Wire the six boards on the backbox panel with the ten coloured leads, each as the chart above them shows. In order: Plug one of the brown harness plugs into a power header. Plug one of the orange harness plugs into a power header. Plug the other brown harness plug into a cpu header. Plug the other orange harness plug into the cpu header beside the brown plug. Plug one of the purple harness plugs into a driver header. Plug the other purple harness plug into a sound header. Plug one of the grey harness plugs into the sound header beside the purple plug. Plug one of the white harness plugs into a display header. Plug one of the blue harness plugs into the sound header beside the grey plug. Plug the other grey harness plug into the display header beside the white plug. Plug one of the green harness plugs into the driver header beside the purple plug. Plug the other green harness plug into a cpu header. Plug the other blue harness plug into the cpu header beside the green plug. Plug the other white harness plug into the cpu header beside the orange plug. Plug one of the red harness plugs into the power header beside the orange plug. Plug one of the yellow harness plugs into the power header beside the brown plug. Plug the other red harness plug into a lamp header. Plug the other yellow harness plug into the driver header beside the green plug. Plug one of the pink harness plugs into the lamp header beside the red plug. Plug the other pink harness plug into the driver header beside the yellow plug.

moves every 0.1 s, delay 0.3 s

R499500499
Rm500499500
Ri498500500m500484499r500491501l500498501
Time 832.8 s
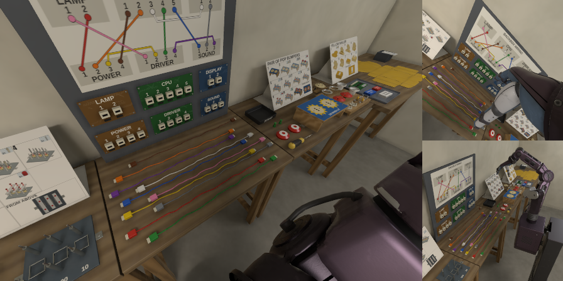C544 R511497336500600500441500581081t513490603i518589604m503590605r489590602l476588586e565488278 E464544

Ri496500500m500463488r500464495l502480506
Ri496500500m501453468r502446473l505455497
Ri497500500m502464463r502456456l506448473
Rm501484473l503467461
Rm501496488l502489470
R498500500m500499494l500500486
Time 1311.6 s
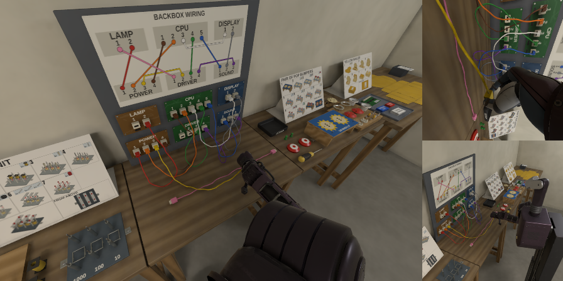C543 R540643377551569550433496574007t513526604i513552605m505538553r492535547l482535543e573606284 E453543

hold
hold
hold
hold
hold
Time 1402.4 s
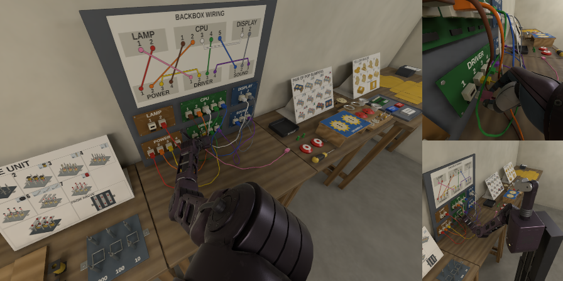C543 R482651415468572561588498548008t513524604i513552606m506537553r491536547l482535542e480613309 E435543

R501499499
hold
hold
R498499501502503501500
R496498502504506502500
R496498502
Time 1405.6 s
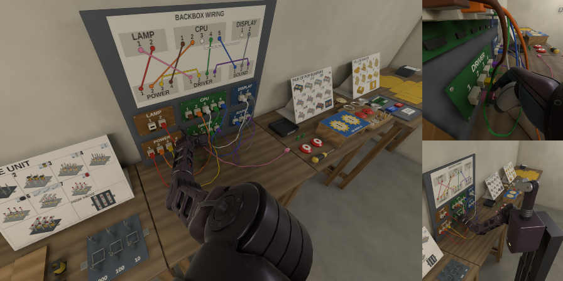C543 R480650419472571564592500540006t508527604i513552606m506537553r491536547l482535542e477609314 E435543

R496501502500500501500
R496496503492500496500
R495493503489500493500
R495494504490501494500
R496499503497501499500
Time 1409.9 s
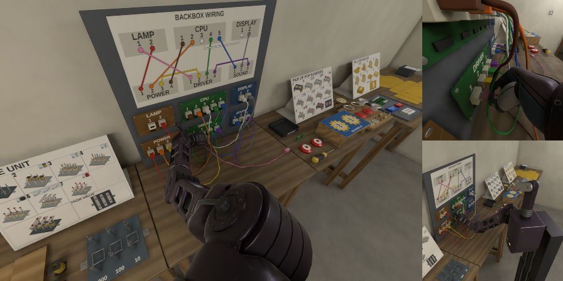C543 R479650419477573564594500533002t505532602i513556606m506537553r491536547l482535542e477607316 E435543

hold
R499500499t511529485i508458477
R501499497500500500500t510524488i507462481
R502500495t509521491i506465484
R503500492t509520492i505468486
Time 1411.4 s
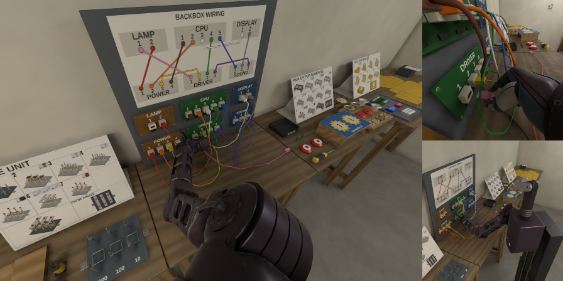C543 R482650413475570567594502533008t511525605i513552606m506538552r491536547l482535542e476612308 E435543

R508499485500499500500e497507485
R510499480500497500500
R511499476500492500500
R511498475500487499500
R511497475501484499500
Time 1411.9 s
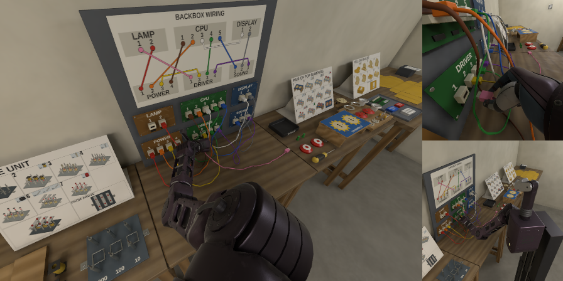C543 R485650409474570567594502534008t511524605i513552606m506537553r491536547l482535542e475615302 E435543

R510496476501482500500
R510496476500481500500t502513496i502486495r500500501l500500501
R509497475500480500500t502515496i503484495
R508498475501480500500t502517495i503482494
R507499475501481500500t502519494i503481493r500500499
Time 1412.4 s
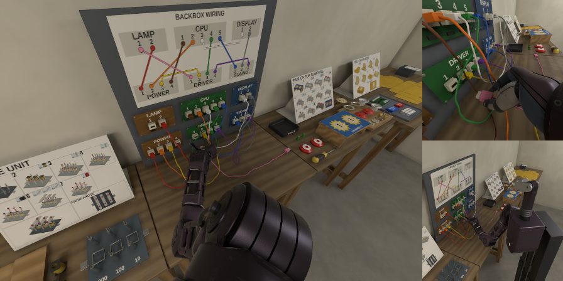C543 R490649396458570558582501557008t512524605i513552606m506537553r491536547l482535542e490626288 E435543

R504502476500481500500t503521493i503479491l501500499
R501505476500481500500
R499508477500480500500
R498511477500480500500t506521493i496480491
R497512478500481500500t509520493i494480491
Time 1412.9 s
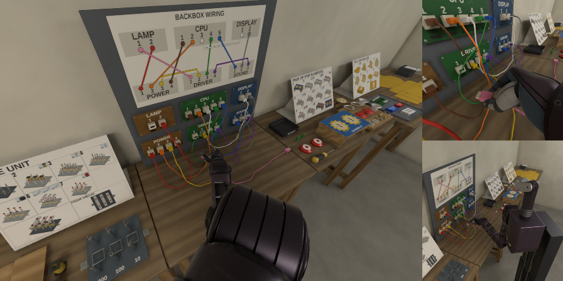C543 R492649382441570540556500583007t511525605i518551606m506537553r491536547l482535543e515630278 E435543

R497511478500481499500t511520493e547486499
R496511478500481499500t512520493i499479491e551481505
R496511478500481500500e548479509
R496511478500481500500e542477512
R496511478500480500500t502522493i503480492e537475516
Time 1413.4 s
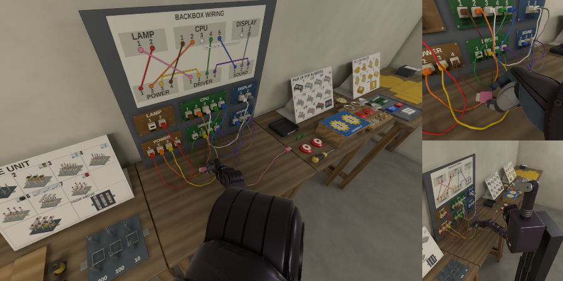C543 R491654370432571518524499597007t511525605i515551606m506537553r491536547l482535542e539624275 E435543

R495512477500480500500t499521493e534474521
R495512477500481500500
R496511478500481499500i498478490
R496511478500481499500t504519494i496480492r500501500
R494511478500481500500t507520493i498479491
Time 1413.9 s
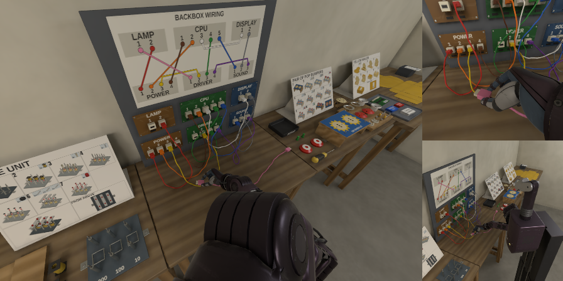C543 R489661357430571493488498599007t515525605i520551607m506537553r491536547l482535542e558611283 E435543

R493510478500481500500t506519494i500481493
R494510480501483500500t503514496i502488496
R496512485501487500500t498512497i502490497
R497514491500492500500i502489497l500500501
R498515496t497511497i502488496
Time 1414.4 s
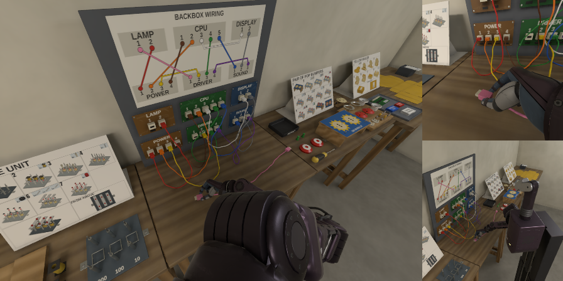C543 R487667344437572470455498589007t517524605i513551606m506537553r491536547l482535542e559609288 E435543

R498512498r500500501
R498508499t499508498i501491497
Rt501503499i501497499r500500499
Rt501499500i500501500r500500499
Rt501497500i500503500
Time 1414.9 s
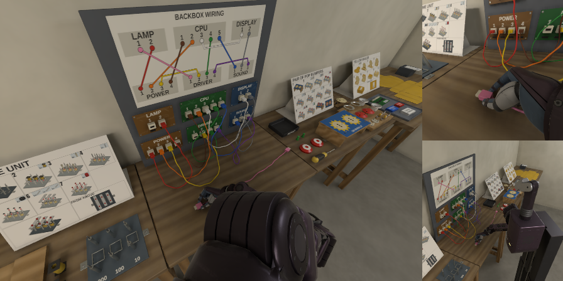C543 R486674341440572464446498584008t514524605i513552606m506537553r491536547l482535543e555613287 E435543

Rt501495500i499505500
Rt500489499i500512499m500501503r500499504l500500501
Rt499494499i500509499m500499504r500499503l501498504
Rt498498499i500505499m500498506r500498506l500499503
Ri500500499m499499506r500500503l501498504
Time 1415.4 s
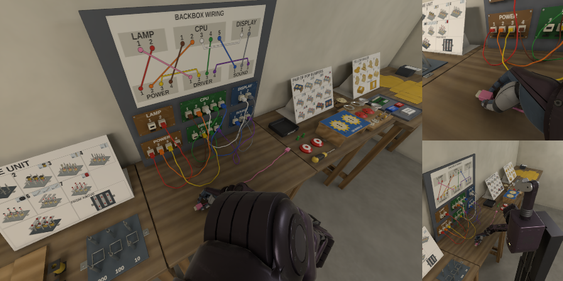C543 R486674341440572464447498585014t515520605i512556606m506537553r492536547l482535543e555613287 E435543

Ri500499500m499500505r500501503l500499503
Ri500499500r500500502
R499495500
R500489500m500500501l500500501
R506483503499500501500r500499501
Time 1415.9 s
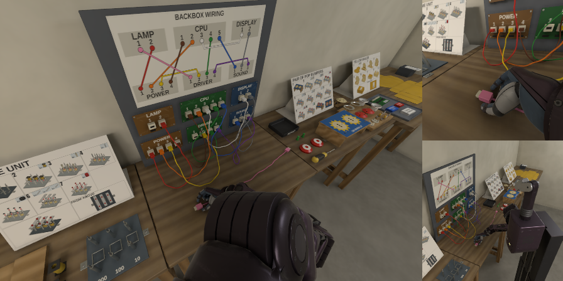C543 R486674341440572464447498585021t513516604i513563605m505536561r492535553l482533548e555613287 E435543

R512480507
R516483510498500503500
R516488510498500503500r500500501
R510494506499500502500
R503498502
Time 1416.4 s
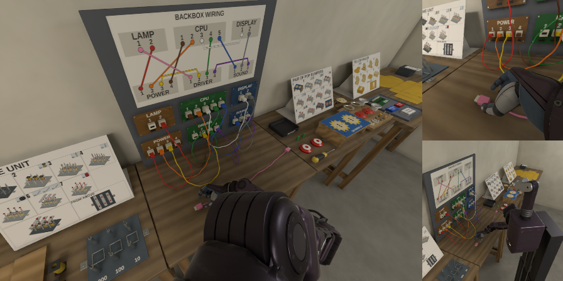C543 R490667343439571463447498584021t513516604i513563605m505536562r492534555l482533550e559609288 E435543

hold
hold
hold
hold
R498501500
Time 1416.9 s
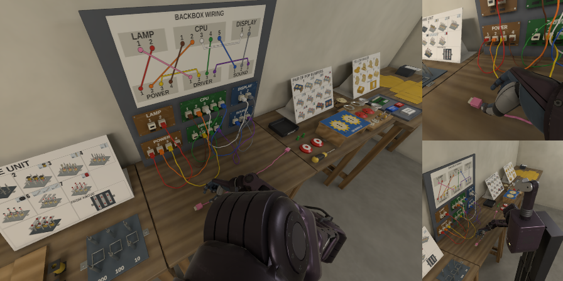C543 R494665345437568462447498585021t513516604i513563605m505536562r492534556l482533550e560609288 E435543

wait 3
R499494500t500502500i500498500
R498486502t500508499i501492499m500500499r500500498l501500499
R498475505t500502500i500497500m500501500r500500499l501500500
R498467508t500509499i501491499m500500499r500500498l501500499
R497462513t499498501i499502501m500500501r500500501l500500501
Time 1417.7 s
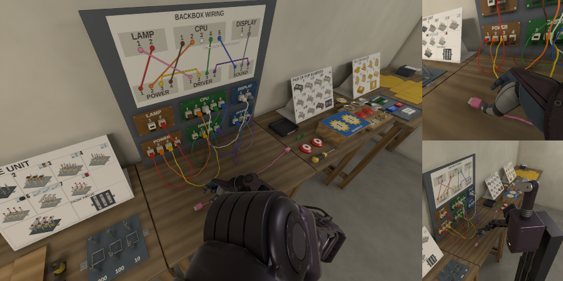C543 R493663346437568462447498585019t513517604i513562605m505536562r492534556l482533550e561607289 E435543

R496460517
R496462519
R496466518t500498500e505480521
R496474514
R497483509
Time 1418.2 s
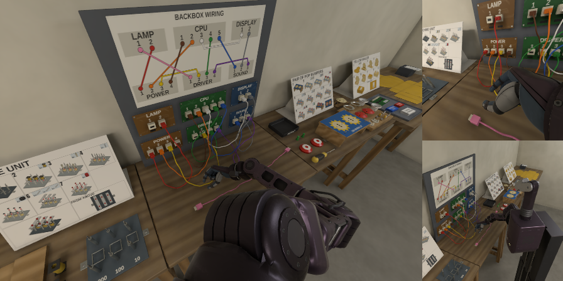C543 R492645353438568462447498585015t512520605i513559606m505536562r492534555l482533550e567597297 E435543

R498492504
hold
hold
R499500499
Re496510496
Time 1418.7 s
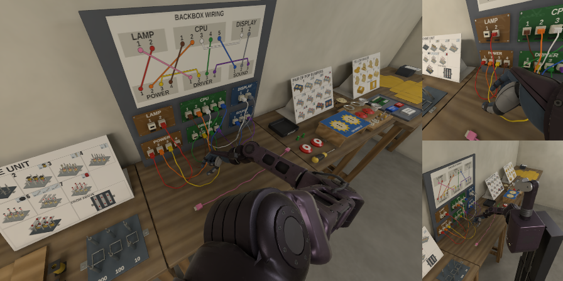C543 R492635358438568462447498585017t512519604i513560606m505536562r492534556l482533550e568593301 E435543

Re491518492
Re488521491
Re490515494
hold
hold
R500505497
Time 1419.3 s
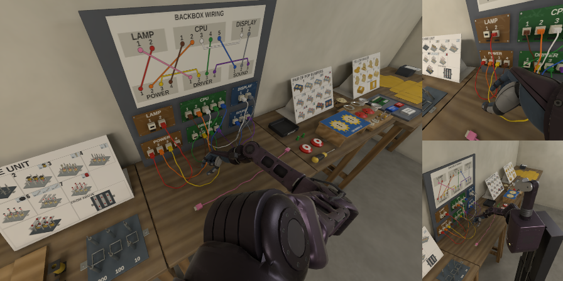C543 R492635358437568462447498585017t512519604i513560606m505536562r492534556l482533550e564600298 E435543

R500512493500501500500
R501522488500502500500
R502531484500503500500
R502538482501503500500
R502540481501503500500
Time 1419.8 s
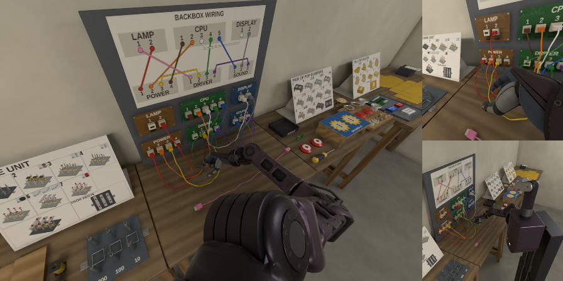C543 R492639356437568463447498585017t512519604i513560606m505536562r492534556l482533550e563603294 E435543

R502540481501503500500
R502535483501503500500
R502526487500503500500
R501516492
R500508496
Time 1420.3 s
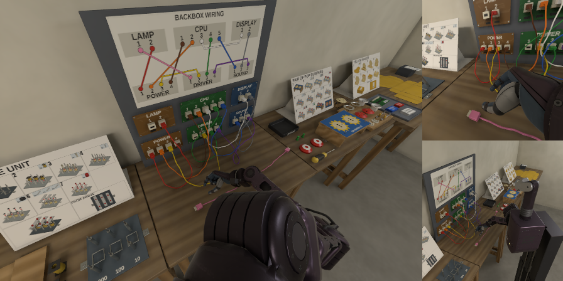C543 R494659347435568467452497588017t512519604i513560606m505536562r492534556l482533550e558612282 E435543

R499503498
hold
hold
hold
hold
